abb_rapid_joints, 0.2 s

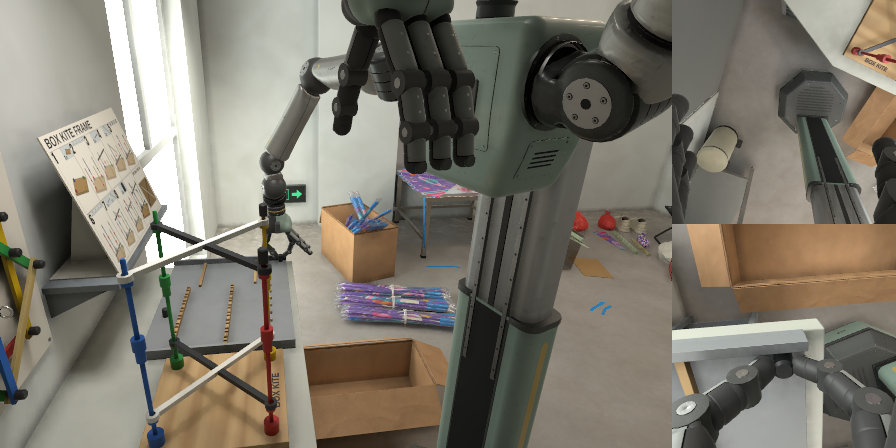R joints 64 88 -127 85 -30 4 -72, 204 -638 37, -6 0 -100, -95 32 6, 10, tips 0 -15 144, 23 94 136, 0 13 146, -23 96 135. L joints 163 35 -138 112 -76 51 -122, 441 258 603, 0 0 -100, 0 -100 0, 126, tips 0 76 145, 23 -74 147, 0 -74 147, -23 -74 147. Torso joints 912. Base. Camera 658 570 670, -44 -81 -38, -88 47 2
T_ROB_R: MoveAbsJ [64.3,88.4,-127.2,84.9,-30.4,3.9,-72.4], vmax, fine, tool0;
T_ROB_R: g_MoveTo 9.6;
T_ROB_R: Set_thumb [0.0,-14.8,143.9];
T_ROB_R: Set_index [23.0,94.4,136.1];
T_ROB_R: Set_middle [0.0,12.6,145.7];
T_ROB_R: Set_ring [-23.0,96.3,134.7];
T_ROB_L: MoveAbsJ [162.7,35.2,-137.8,111.7,-76.3,51.2,-122.3], vmax, fine, tool0;
T_ROB_L: g_MoveTo 126.1;
T_ROB_L: Set_thumb [0.0,75.7,144.9];
T_ROB_L: Set_index [23.0,-74.1,146.5];
T_ROB_L: Set_middle [0.0,-74.1,146.5];
T_ROB_L: Set_ring [-23.0,-74.1,146.5];
Set_torso [912.2];
Set_base [0.0,0.0,0.0];

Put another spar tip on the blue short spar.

T_ROB_R: MoveAbsJ [64.3,88.4,-127.1,84.9,-30.5,3.9,-72.4], vmax, fine, tool0;
T_ROB_R: g_MoveTo 0.0;
T_ROB_R: Set_thumb [0.0,3.8,135.2];
T_ROB_R: Set_index [23.0,91.0,138.5];
T_ROB_R: Set_middle [0.0,-15.8,130.3];
T_ROB_R: Set_ring [-23.0,91.3,138.7];
Set_base [-0.1,0.1,0.0];
